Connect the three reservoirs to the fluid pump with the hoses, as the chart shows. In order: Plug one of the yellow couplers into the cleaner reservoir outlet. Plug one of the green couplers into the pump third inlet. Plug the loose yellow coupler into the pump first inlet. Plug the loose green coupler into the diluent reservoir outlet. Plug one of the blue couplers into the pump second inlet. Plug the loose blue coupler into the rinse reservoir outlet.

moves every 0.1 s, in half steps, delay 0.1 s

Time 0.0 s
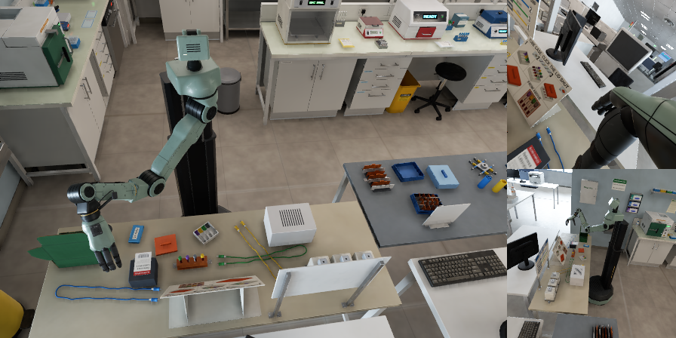C548 R381794399500600500547500412115t519487648i527625649m505626650r484626645e402789478

hold
Rm500498500
Ri497500500m500477498r500488501
Ri495500500m501448482r500451492
Ri493500499m502435455r502430465
Rm502453449r503439438
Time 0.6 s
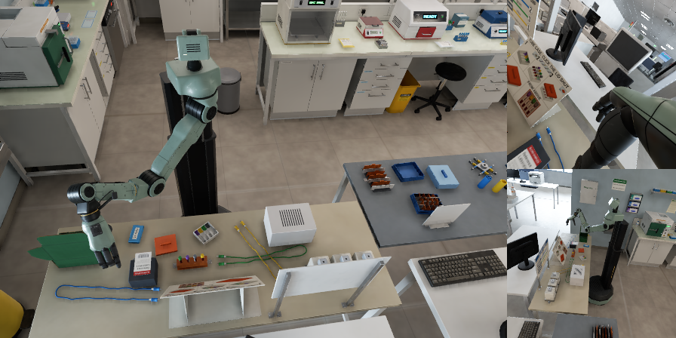C548 R381794399500600500547500412099t519487648i524624649m506586640r483593643e402789478

Rm502479464r504471444
hold
Rm501498492
Ri500501500m500500494
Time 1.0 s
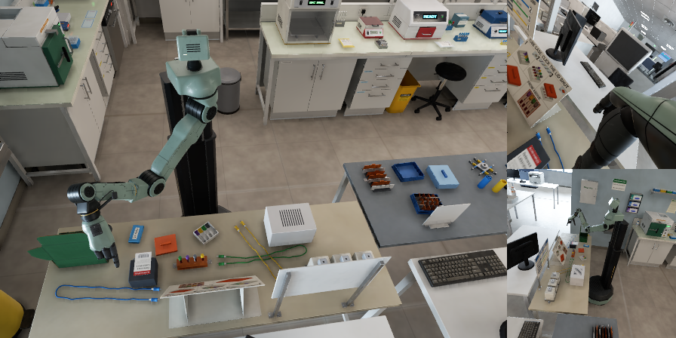C548 R381794399500600500547500412081t520487647i520621650m508552595r487548581e402789478

R511508505t500503501i500497500
R529522511498498499500t500507501i500494500
R550540519495498496500t500510501i500491500
R569554528495498496500t500511500i500490500
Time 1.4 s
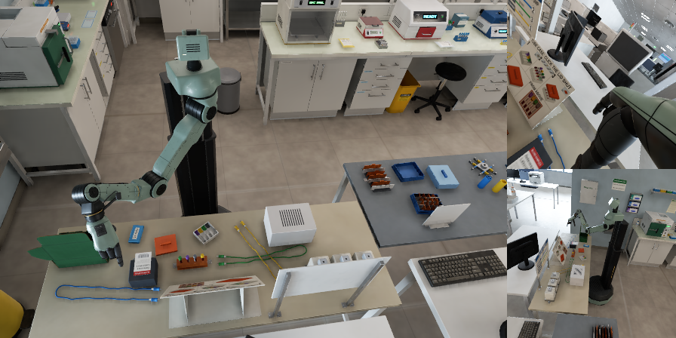C548 R385798400500600499548499412073t520492649i520616650m508553590r487548580e404792479

R578562532495496496500t500510500i500490500
R581564534494496495500t500510500i500489498
R581564534494496495500t500510500i500489492
R581564534495496496500t500510496i501490487
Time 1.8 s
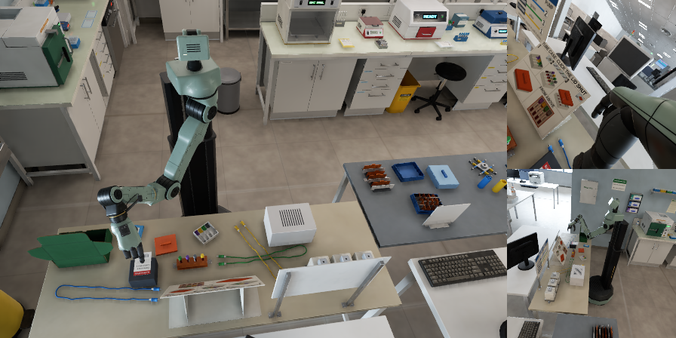C548 R402811407503600494550493413053t520505649i520602649m508553590r487548580e415809489

R580564536496494495500t500511488i501491483
R580564536496492495500t501510484i502491488
R578562539498490496500t502508484i502491494
R578562542500488497500t502508490i501496498
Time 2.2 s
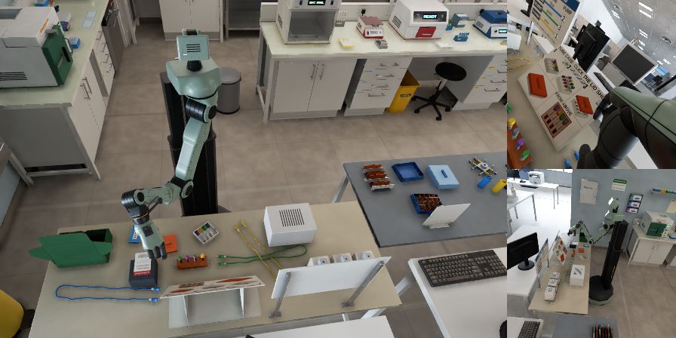C548 R421826415506599490554489416032t521519636i522588631m508553590r487548580e428823501

R578562542502488497500i500497500
R579562545502486497500i500498500
R578560546501484498500
R576558548503482500500t500501500
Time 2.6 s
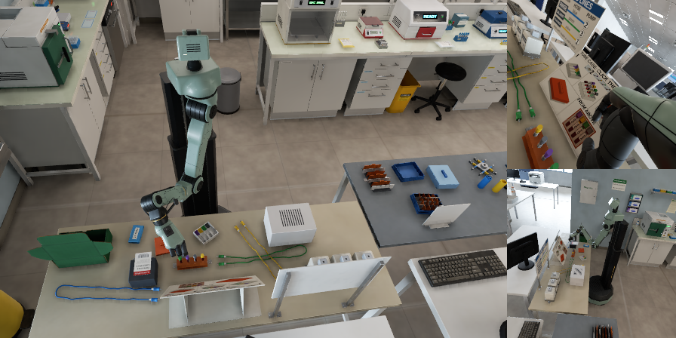C548 R439839424508599492562488422023t522526628i523584630m508553590r487548580e439831515

R576556548506482499500t500502500
R577556551506480499500t500502500i500497499m500500499r500500499
R576554552507478500500i500499500m500499500
R576552555508476499500t500501500m500499500
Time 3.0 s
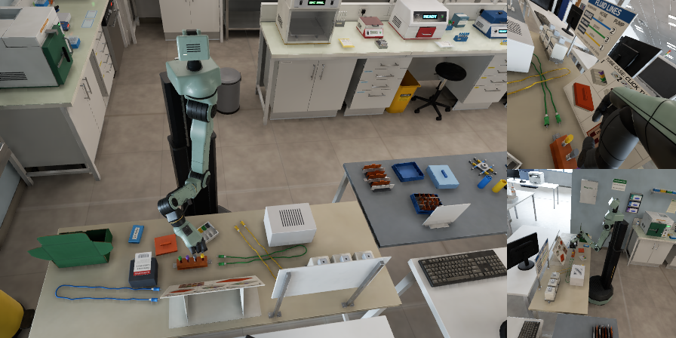C548 R456852435508600496573491432020t522528628i523582630m508553589r487548580e447835527

R574550558510474497500t500502500i500501500m500500501
R573548560510474497500i500501500
R573544563512472497500t500501500m500501500
R574542565515468496500
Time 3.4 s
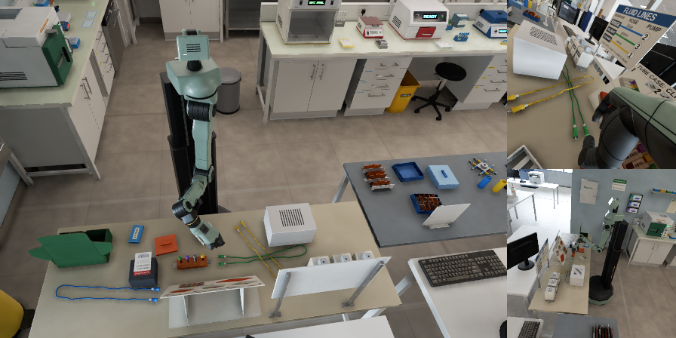C548 R473863449509599505585495447019t522530628i523582630m508552590r487548579e452837536

R569536565516468494500
R566532565519468494500
R562530564520468497500
R560530563520468497500
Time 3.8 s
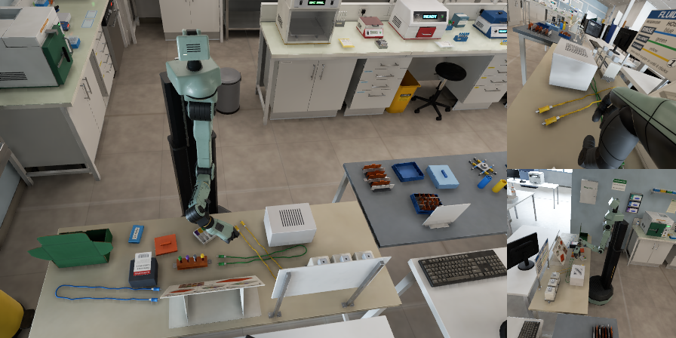C548 R488871464508598521595498469019t522530628i523583630m508553590r487548579e454837540

R555532557517472497500
R548534547516478499500
R531534529510486500500
R512530511504494498500
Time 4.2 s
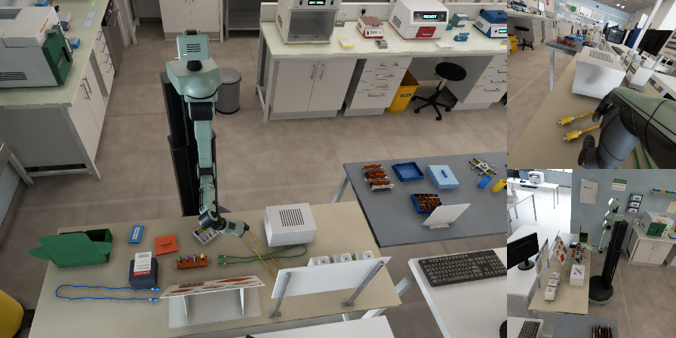C548 R500879477503594533599501489019t522530628i523583630m508553590r487548579e455837540

R502520501
R498508499
hold
hold
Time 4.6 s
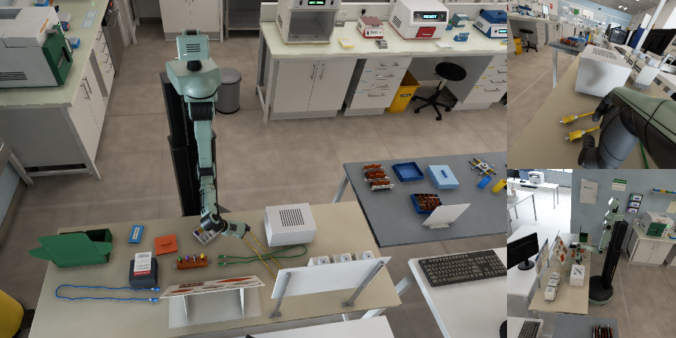C548 R500882477503594534599500490019t522530628i523583630m508553590r487548579e455837541

R501500498
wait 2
R499502502
R498508516500496500500
R498518530500494500500
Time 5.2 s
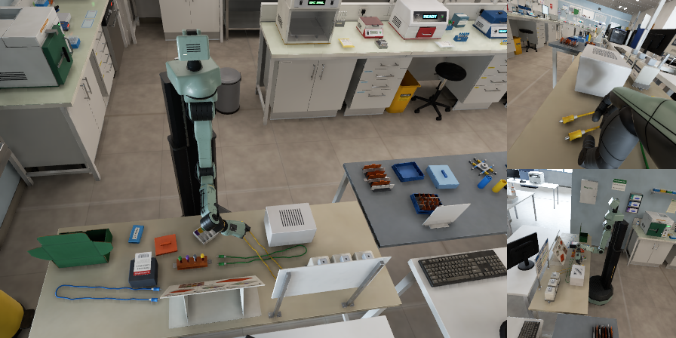C548 R500883477503594534600500490019t522530628i523583630m508553590r487548579e455837541

R497526535500492500500
R497532532500492500500
R498534520
R500534507t500501500i500499500
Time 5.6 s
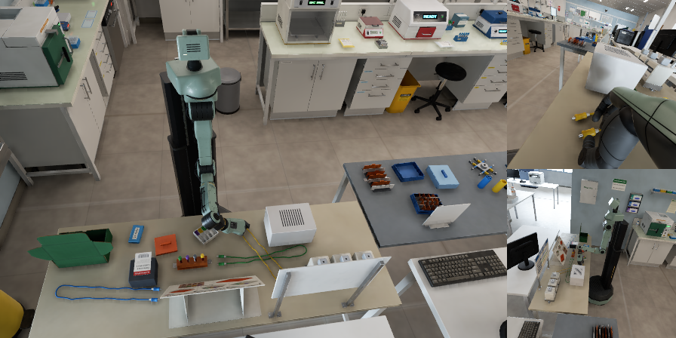C548 R500889485501594534600500496019t522530628i523583630m508553590r487548579e455838546

R500526500t500505500i501495500
R500518497
R500508500i501495500
R500504500i500495500
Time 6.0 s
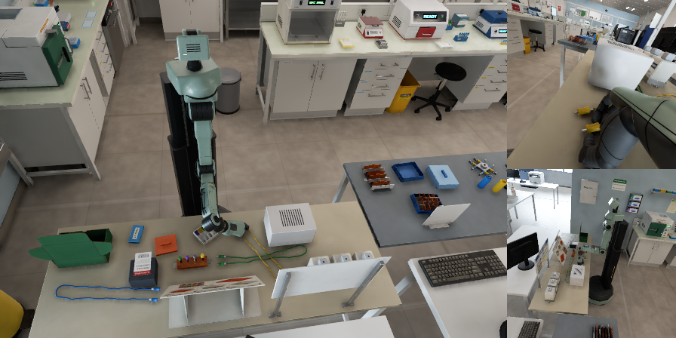C548 R500894485501594535600500496013t523533628i524578630m508553590r487548579e455838546

Ri500495500
Rt499502500i500495500
Rt499503500i500495500
Ri500500501
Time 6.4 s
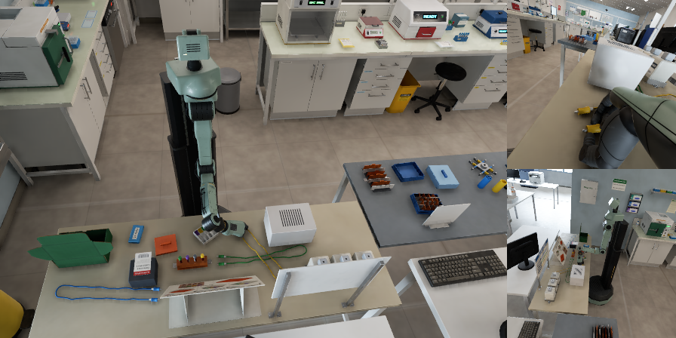C548 R500894485501594534600500496009t523535628i524573630m508553590r487548579e454838546

Ri500498499m500500499
Rt500504499i501496498m500500496r500501497
Rt500505498i501494497r500500496
Ri501495498m500500496
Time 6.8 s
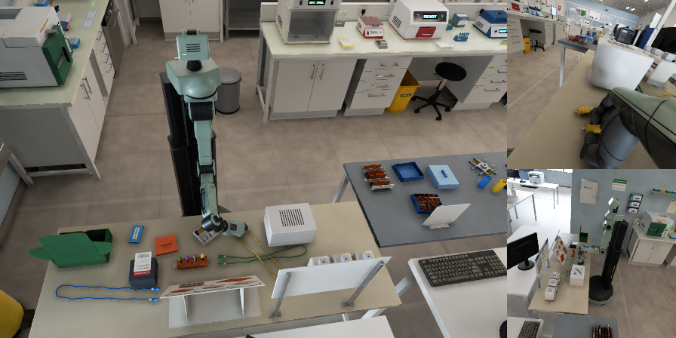C548 R500894485501594534600500496006t523537628i524571630m508553587r487549578e454838546

Rt500505499i501496499m500500496r500500497
Rm500500496r500500497
Rt500505499m500500496r500500497
R502490501t500510497i501492496m500500496r500500497
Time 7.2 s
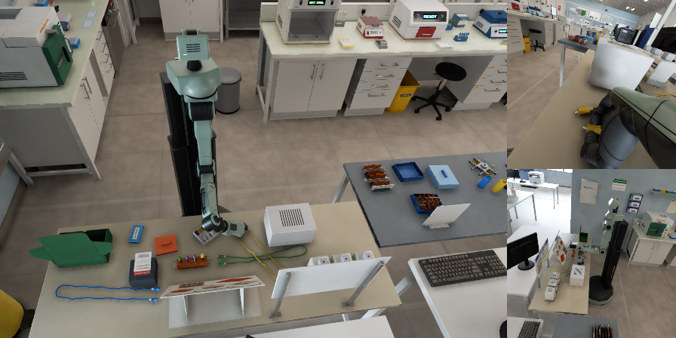C548 R500894485501594534600500496004t523538628i525569630m508553582r487548574e454838546

R502468501t501516494i502486493r500501497
R510440497493498500500t501513494i502488494m500500497r500501497
R525420489484494498500t500507496i501493497m500500497r500501497
R541412480478490496500t500508496i501493497m500501497
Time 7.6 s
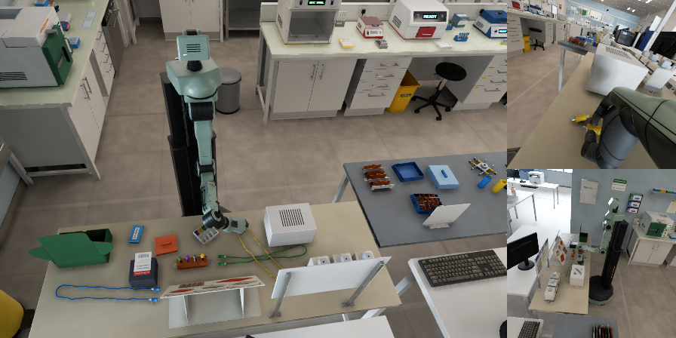C548 R501885484501595530600500497002t523540628i525568629m508553578r487549570e454838547

R553412474472488495500t501510495i502491496r499501498
R560416472466488493500t501513494i502489495r499502499
R561422470466488493500t501514493i502488493
R561428470467488491500t502516491i503486492
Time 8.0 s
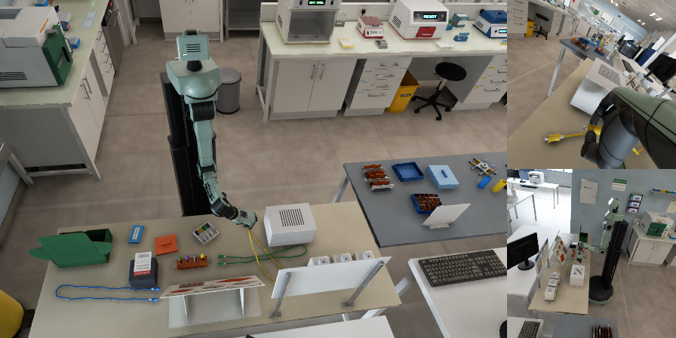C548 R513866477503600507600497506003t523539628i525568629m508554576r486551568e455838544

R563432467465488490500t502517491i503486492
R569438463465490490500t502519491i502484492
R572442461465490490500
R575446458464490489500
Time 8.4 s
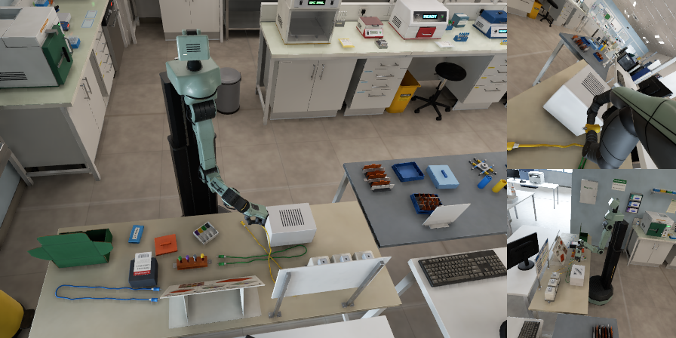C548 R528851468509598481598494516001t521541628i529568629m508554576r486552568e459837537

R574452455464490489500
R578456453464492489500
R581460452464492489500
R582464451464492489500
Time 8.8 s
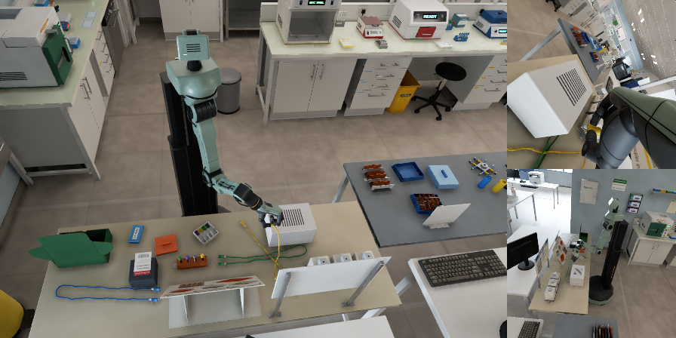C548 R546840457518588456597493525001t522541628i525568630m508554576r486552568e466835530

R583470449465492487500
R583472449465490484500
R585476450465490484500
R588482450465492484500
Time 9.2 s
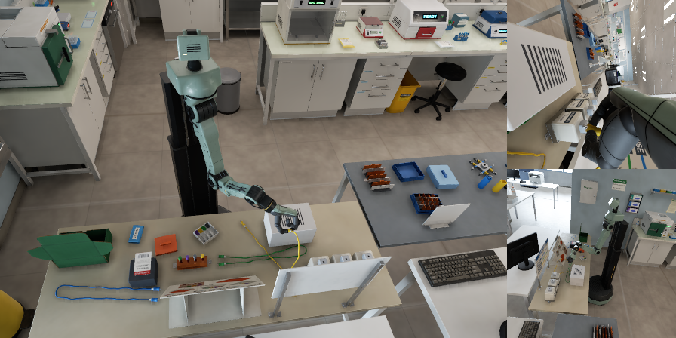C548 R565832445529572437594492534001t522541628i525568630m508554576r486552568e473833525

R588486450466492483500
R589490448467492481500
R589496448467492481500
R587502452470492481500
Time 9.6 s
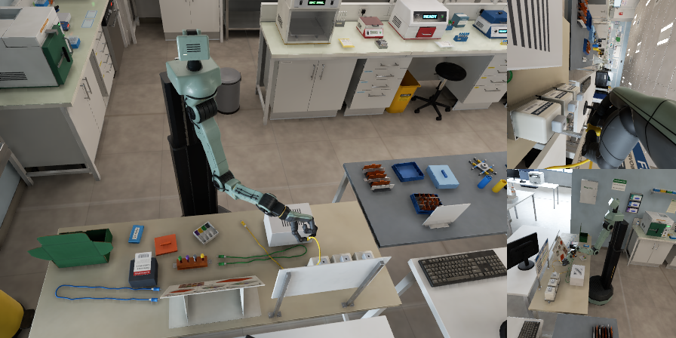C548 R586828432540550423591491541001t522541628i525568630m508554576r486552568e480830520

R580506451472494480500
R565512458479496485500
R545522466485496489500
R527526473492498494500
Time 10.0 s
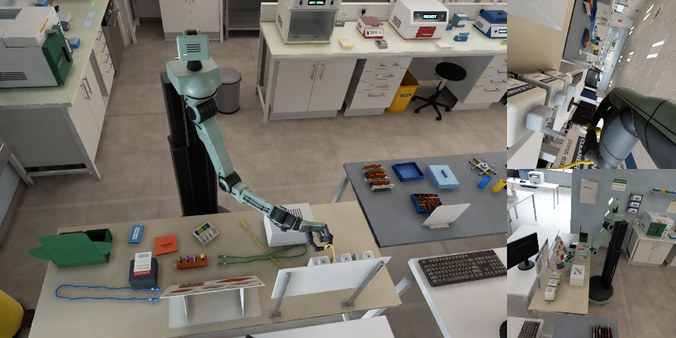C548 R603828422548530418588488547001t522541628i525568630m508554576r486552568e488826514

R512528477
R505520486
Rt503517492i503485492
R498502499t503512494i502489494m500501499r500501499
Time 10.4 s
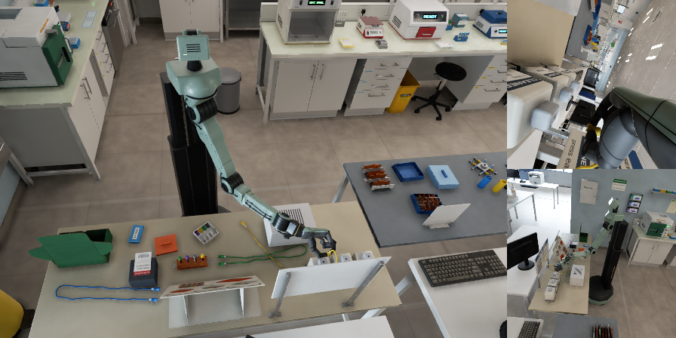C548 R606833418549527417587488547001t522541628i525568630m508554576r486552568e491823511

Rt502508497i501493497
Rm500500499
hold
Rm500499500
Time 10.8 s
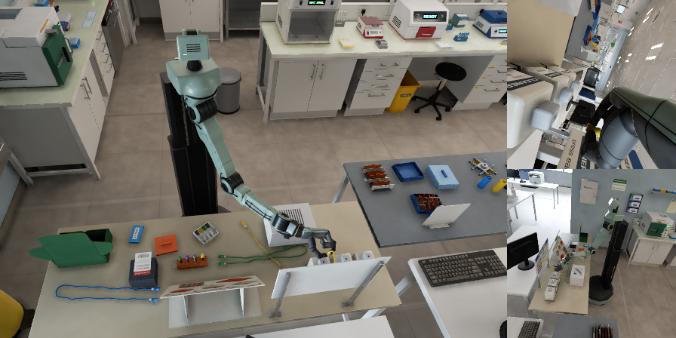C548 R606833418549527417587488548003t523540629i524569631m508554575r486552567e491823510

hold
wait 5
R500498500e501508498
Re501518498
Re502526497
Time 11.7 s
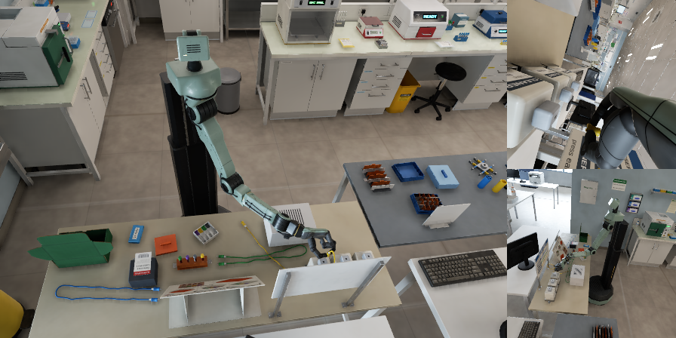C548 R606833418549527417587488548002t523540629i524569631m508554575r486552567e491824510

Re504530498
Re505532496
Re505532496
Re505530496
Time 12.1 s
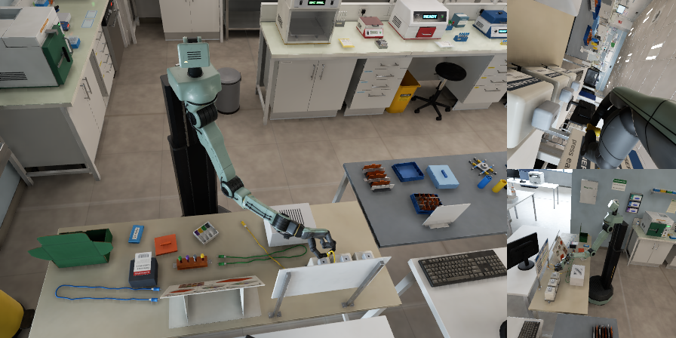C548 R606833418549527417587488548002t523540629i524569631m508554575r486552567e492830510

R500500500e505526496
Re504520498
R500502500
hold
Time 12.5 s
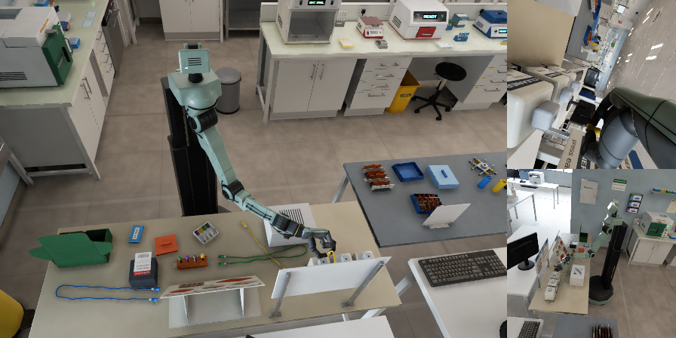C548 R606833418549527417587488548002t523540629i524569631m508554575r486552567e493836509

hold
hold
hold
R499516502496500499500
R497532500494500498500
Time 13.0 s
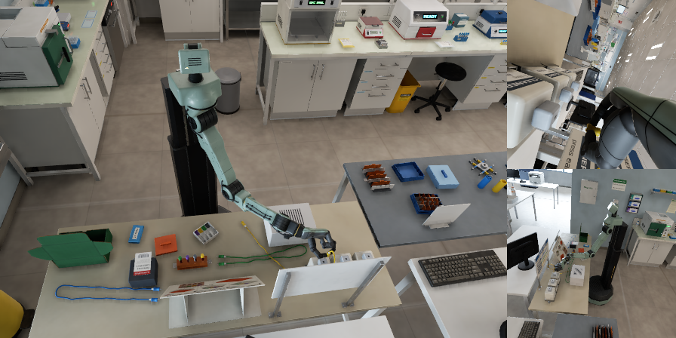C548 R606833418549527417587488548002t523540629i524569631m508554575r486552567e493836509

R496540499494500498500t501509495i502491495m500500501r500499501
R496536499492502497500t501508496i502492496
R497532500494500498500
R499528502496500499500i501492496
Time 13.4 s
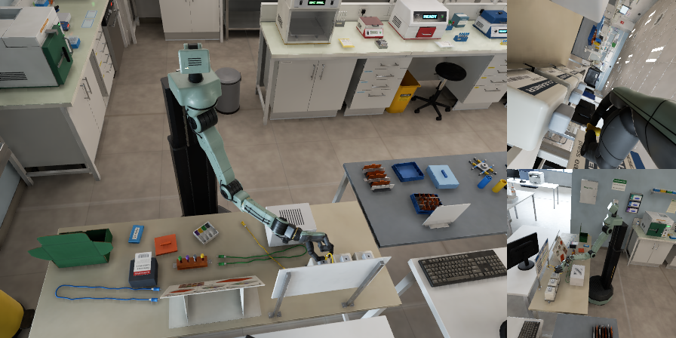C548 R605841418549522416587489548002t524540628i525568631m508554576r486552568e491838511

R497524500
R499520502
R500514500
R500510500501500498500
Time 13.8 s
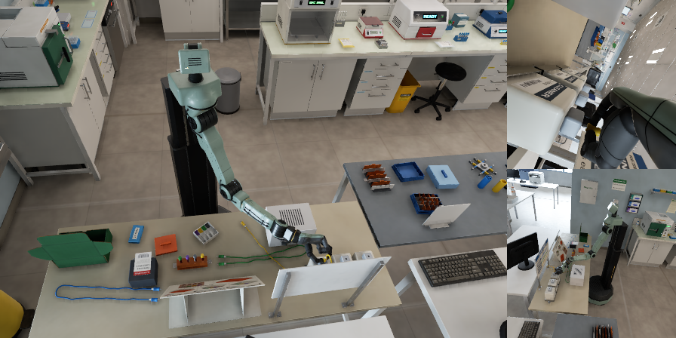C548 R605846418549521415587490548002t524540628i524568631m508554576r486552568e490838512

R498506499
R498506499502500497500
R500506500
R500506500501500498500t501510496i502490495
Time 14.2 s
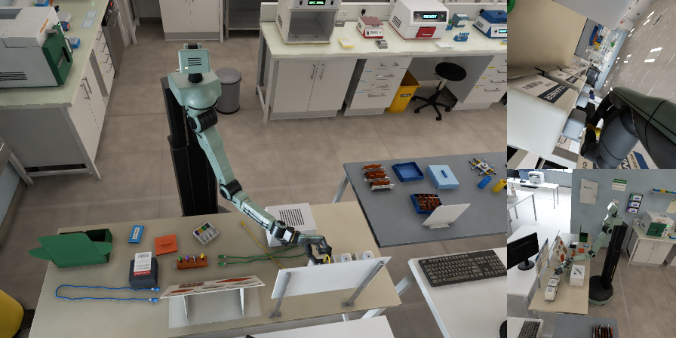C548 R604847418549520415587487547002t523540628i524568631m508554576r486552568e490838512

R500506500t501512495i502488494
R500508500502500497500t502514494i503487493
R498514499502498494500t502516492i503485491
R498518499503498492500t503517491i504483490
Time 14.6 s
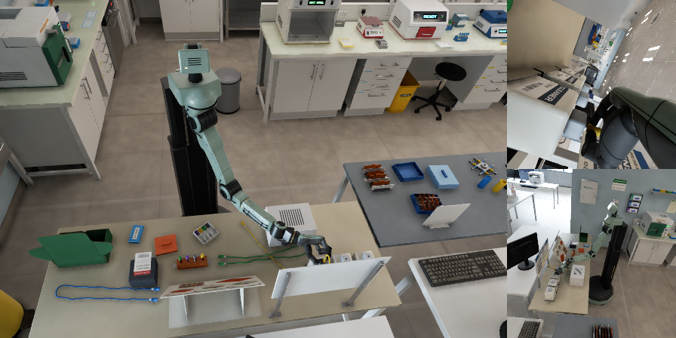C548 R604848418550520416587484547002t523540628i526569631m508554576r486552568e490839512

R497522498506500492500t503518491i501482489
R498524496506500492500
R500528497505500494500
R500532497504500495500
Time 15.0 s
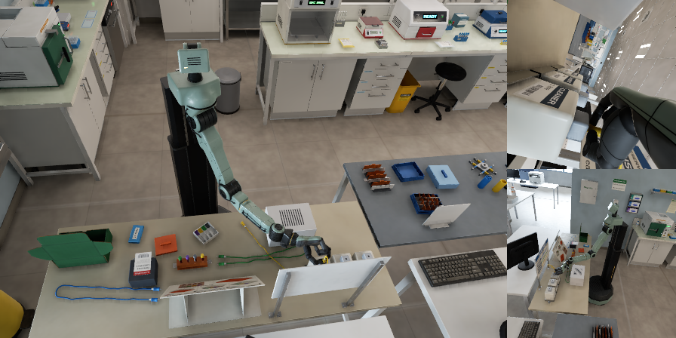C548 R604849418552519417585477547001t520542628i526569631m508554576r486552568e489838511

R500530497503500500500
hold
hold
R503516500496500509500t505515492i502483490
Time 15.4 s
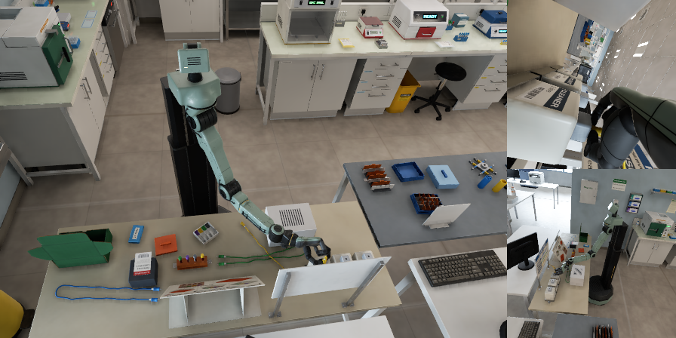C548 R604850418552519417585475547000t519542628i526569631m508554576r486552568e489838511

R504508501492500519500t502507497i500492496
R504500501489500522500t501500500i501500500
R504498501492500514500t500499500
Ri501501500
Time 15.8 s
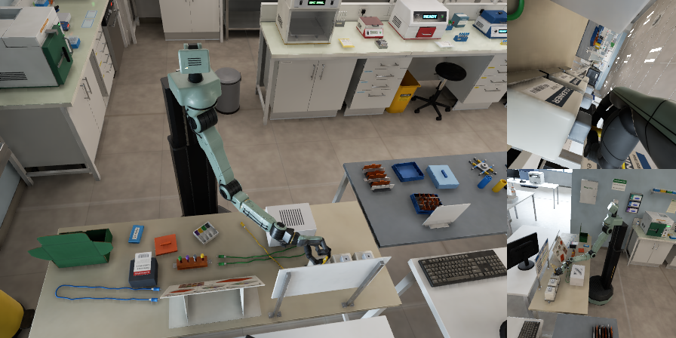C548 R604850418549521415587488548002t519541628i526569631m508554576r486552568e490839512

Rt499499500i500501500
Rt500499500i500502500
Rt500494502i499507500m500499502r500499502
Rt502491502i498511500m500499507r500498506
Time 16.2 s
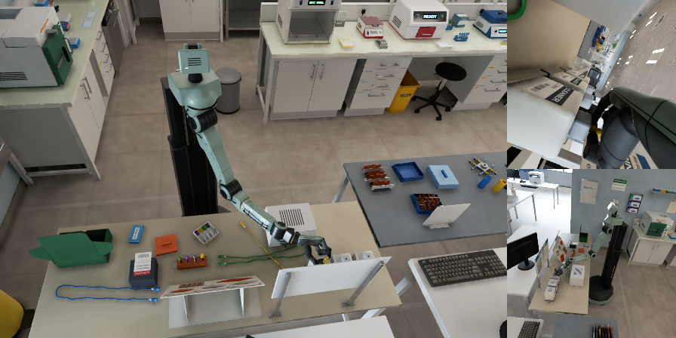C548 R605850418549521415587489548004t519539628i526571631m508554576r486551568e490838512

Rt503492501i497511500m500498509r501497508
Rt503498499i498508499m500499509r501498508
R494498508i499501500m500500507r500499506
R485494524t503501499i500497500
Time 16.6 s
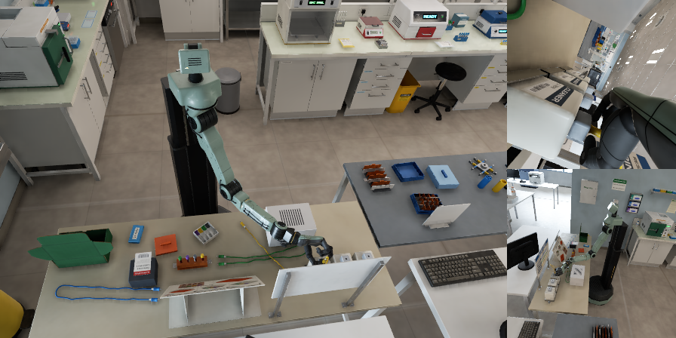C548 R605850418549521415587489548017t521531629i523583630m508552586r487548577e490838512

R468490534502498501500t502501500r500500502
R447484533509498504500t501501500
R427482519518498506500t500502500m500500501
R416482496527498507500t499501500
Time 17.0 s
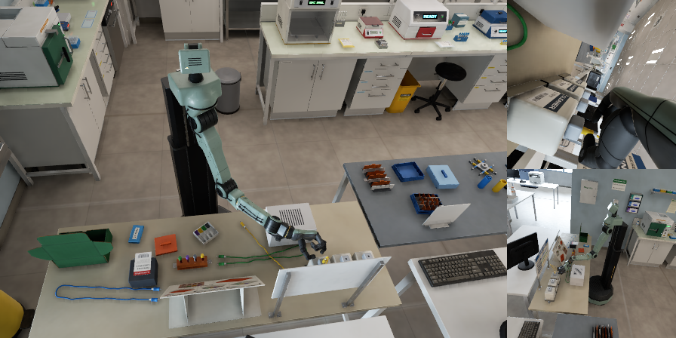C548 R596848425550526417587489549014t523533628i523579630m508552589r487548579e484843517

R414484492530502507500
R416486514528510503500
R424496534523516499500
R439506537518516496500
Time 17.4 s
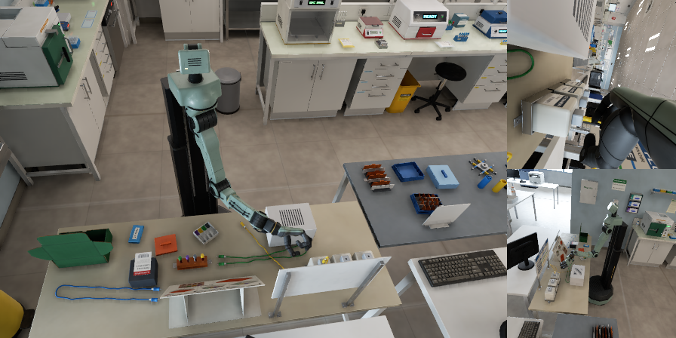C548 R577846428546544423589482542013t522534628i523579630m508552590r487548579e475846521

R455514532514512495500
R469516522510510497500
R482512512506506499500
R494504505
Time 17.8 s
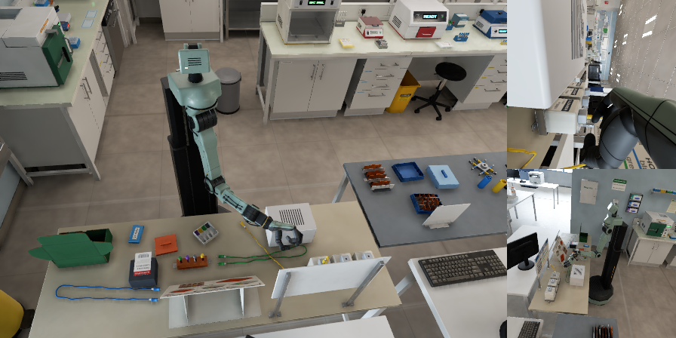C548 R568849434540550423591476532013t522534628i523579630m508552590r487548579e468849530

hold
R500500500
hold
R500498500
R500486500e500492500
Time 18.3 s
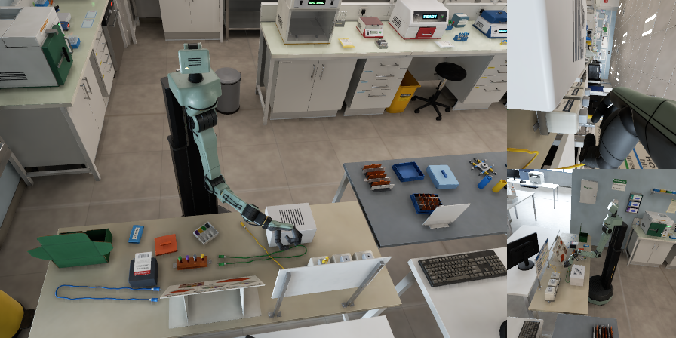C548 R567849435540550424592475532013t522534628i523579630m508552590r487548579e467850531

R500472500e500476500
R500460500e500462500
R500450500e501458498
R500448500e501458498
